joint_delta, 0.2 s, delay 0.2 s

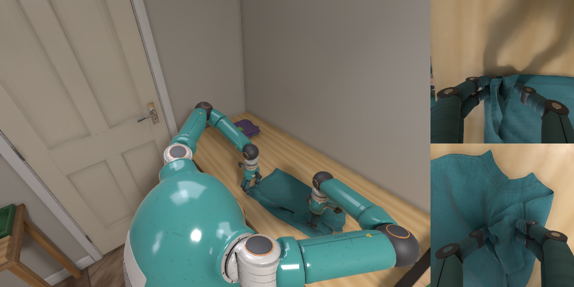R joints 101 54 -84 104 85 -76 -131, 481 -113 784, 0 0 -100, -92 -40 0, 37, tips 0 -27 145, 12 26 147, -12 26 147. L joints 107 71 -99 127 -99 65 87, 392 187 782, 1 0 -100, 99 10 0, 36, tips 0 28 146, 12 -26 146, -12 -26 146. Torso joints 406. Base. Camera -89 -435 1654, 36 72 -59, 84 -52 -12

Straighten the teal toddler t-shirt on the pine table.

R514477493451513504475499t500500500i500500500m500500500 L502498506473516501472499t500500500i500500500m500500500 T499 B500500500
